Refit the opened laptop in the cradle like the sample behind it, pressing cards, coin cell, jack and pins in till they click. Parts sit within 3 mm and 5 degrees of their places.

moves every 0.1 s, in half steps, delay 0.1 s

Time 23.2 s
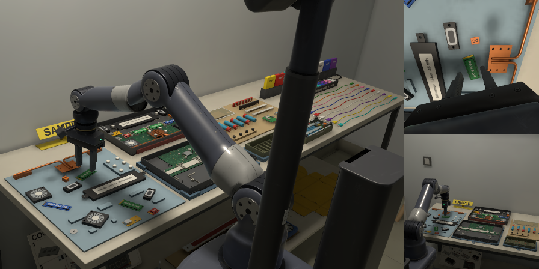C527 R427699567500600500412500547042e486606517

hold
R502504500
R502510500502500500500
R502518500
R502524500
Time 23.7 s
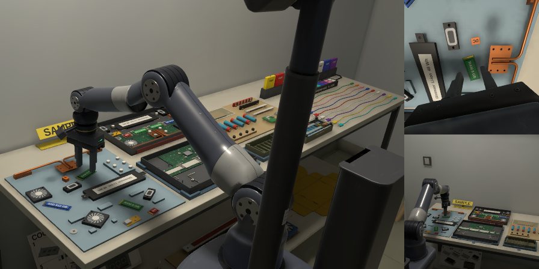C527 R427701567501600501412500547042e485607517

R502524502
R502518500
R502510500
hold
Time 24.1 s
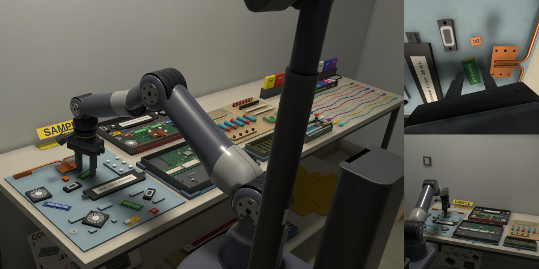C527 R427705567501600501412500547042e484609518

R502500500
R502500500500500502479
hold
R502500500500500500500
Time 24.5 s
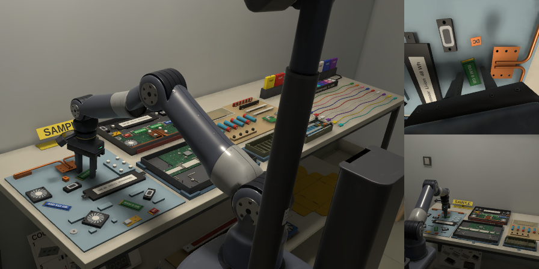C527 R427705567500600501412500547037e484609518

hold
hold
hold
hold
R502500500500500500490
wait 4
R502488498
R502476498
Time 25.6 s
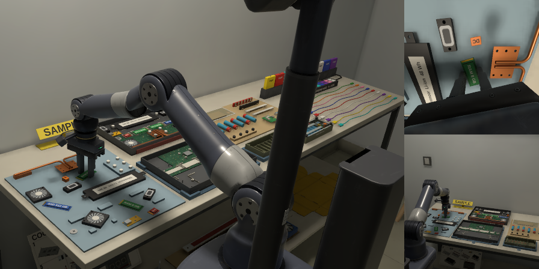C527 R427705567500600501412500547028e484609517

R500454500
R502438502
R516432505
R535438509500502500500
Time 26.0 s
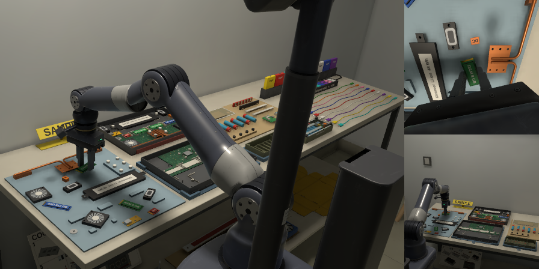C527 R428693567500600501412500547028e487603516

R566452521500504500500
R596472529500506500500
R617486535500510500500
R627494539500514500500
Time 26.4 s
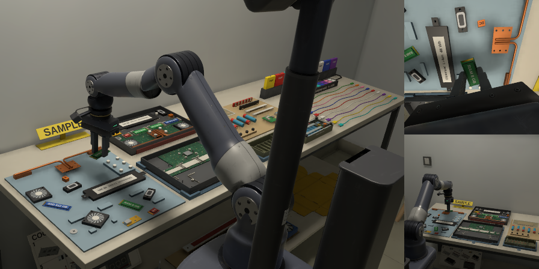C527 R447686573500600501414499551028e499592516

R629498540500516500500
R629498540500516498500
R629498540500518498500
R629498540500518500500
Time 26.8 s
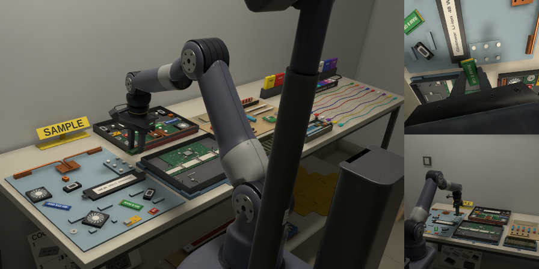C527 R471686581500600501420500560028e513585519

R629498538500516500500
R625500539500512498500
R613508534500510498500
R592518527
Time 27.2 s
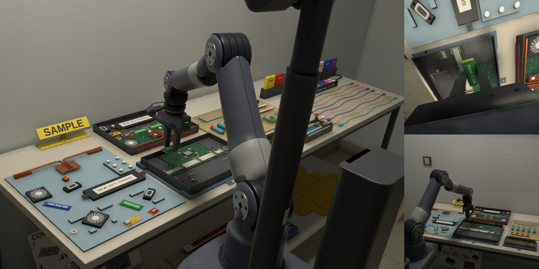C527 R499687589500600500427500569028e526583523

R561530517502504500500
R531538510
R510536503
R504530500
